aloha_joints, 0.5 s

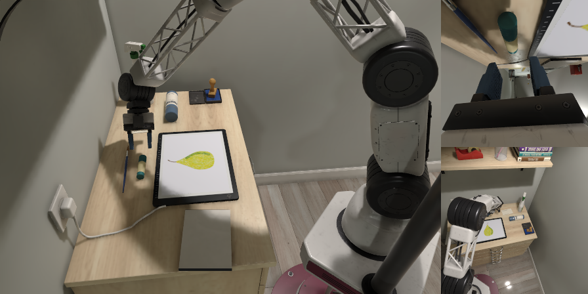R joints -17 19 21 98 37 68 33, 718 328 81, -45 44 -78, -63 -77 -7, 46. Camera 29 765 712, 48 -60 -64, -78 -63 0
[-0.302, 0.325, 0.366, 1.707, 0.645, 1.192, 0.582, 0.48]

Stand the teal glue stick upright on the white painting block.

[-0.300, 0.356, 0.365, 1.697, 0.724, 1.269, 0.662, 0.48]
